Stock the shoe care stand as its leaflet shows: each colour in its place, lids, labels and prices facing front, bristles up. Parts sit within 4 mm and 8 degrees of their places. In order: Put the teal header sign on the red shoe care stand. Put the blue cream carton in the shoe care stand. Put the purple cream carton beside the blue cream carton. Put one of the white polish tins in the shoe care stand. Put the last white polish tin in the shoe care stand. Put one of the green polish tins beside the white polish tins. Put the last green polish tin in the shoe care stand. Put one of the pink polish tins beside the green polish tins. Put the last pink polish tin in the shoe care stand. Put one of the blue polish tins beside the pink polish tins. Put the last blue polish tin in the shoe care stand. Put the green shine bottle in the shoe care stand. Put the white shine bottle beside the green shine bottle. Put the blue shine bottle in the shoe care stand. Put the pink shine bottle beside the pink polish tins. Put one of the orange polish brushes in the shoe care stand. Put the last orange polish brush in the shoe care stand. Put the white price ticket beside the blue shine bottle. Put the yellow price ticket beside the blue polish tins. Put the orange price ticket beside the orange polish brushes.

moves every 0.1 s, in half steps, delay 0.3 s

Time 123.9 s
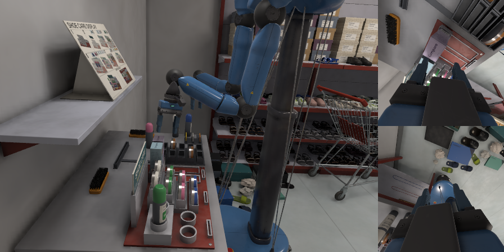C520 R521627681500600500579500562059e571571619 L482603509490598483591516537062e563571508

L508506622521460498500
L506504622519456498500
L508502624517454497500
L506498624515456497500
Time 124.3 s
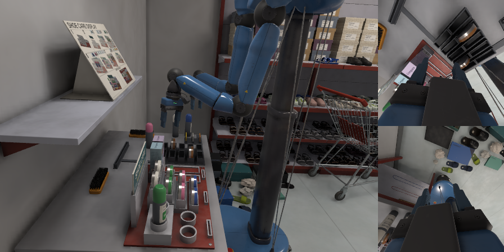C520 R521627681500600500579500562059e571571619 L484605536493600494578509561062e560570512

L504494621513458498500
L504494621509460498500
L505496619505466497500
L505498619501480496500
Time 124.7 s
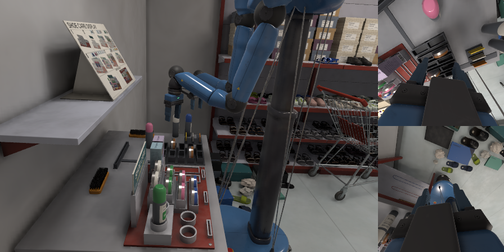C520 R521627681500600500579500562059e571571619 L485605559495600501557502582062e555568517

L505502619499490496500
L508512614497496495500
L508522604497500495500
L507526579
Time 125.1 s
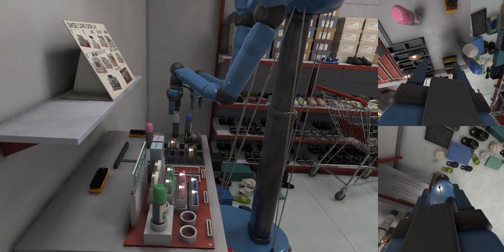C520 R521627681500600500579500562059e571571619 L486604585497600502539499592062e547564530

L506522550
L504512523
hold
hold
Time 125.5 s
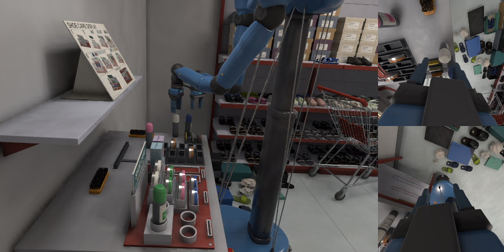C520 R521627682500600500579500562059e571571619 L488610606499600499538501592062e541555546

hold
L498522500
L498542500
L498554498
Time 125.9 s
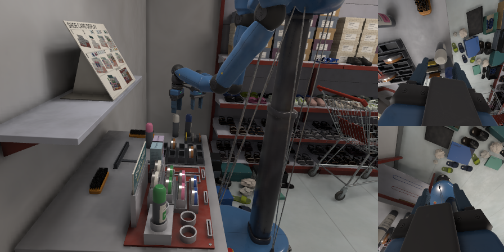C520 R521627681500600500579500562059e571571619 L488610607499600500538500592062e540555546

L500558498
L500560500
L500556500
L500546500500500500500
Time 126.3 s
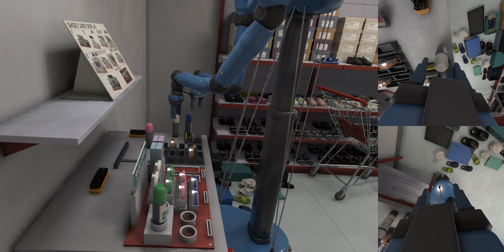C520 R521627682500600500579500562059e571571619 L488620607500600500538500592062e540555546

L500534500500500500471
L500516500
hold
hold
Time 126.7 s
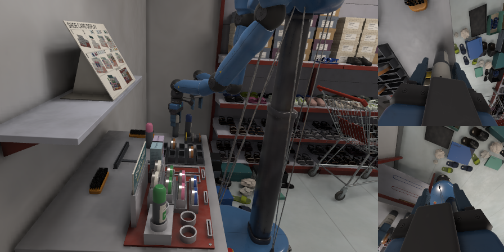C520 R521627682500600500579500562059e571571619 L488632607500600500538500592062e538552548

hold
hold
L500498500
L500486500
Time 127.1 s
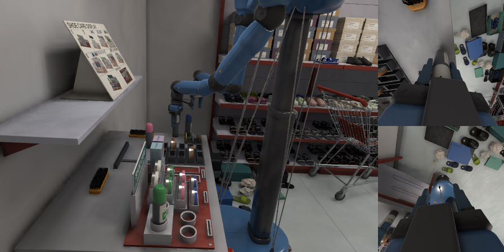C520 R521627681500600500579500562059e571571619 L488633607500600500538500592039e538553548

L500468500500500500494
L500450490502500500500
L503434474504500503500
L504428448505504505500
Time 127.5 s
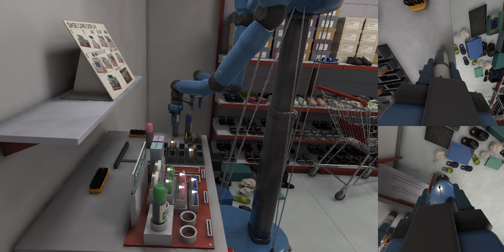C520 R521627682500600500579500562059e571571619 L488629607499600500538500592039e539553548

L503428423505508507500
L504436409505510507500
L504442401505514507500
L502450396504516509500
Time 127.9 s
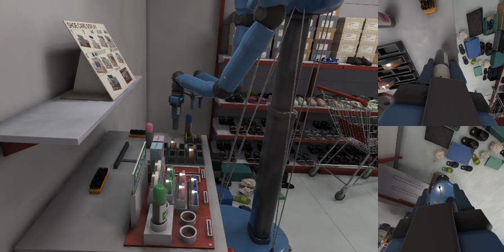C520 R521627682500600500579500562059e571571619 L488614596496600504541498591039e546562536

L501456394502516511500
L501460392500516512500
L502464390498516512500
L500468388498516512500
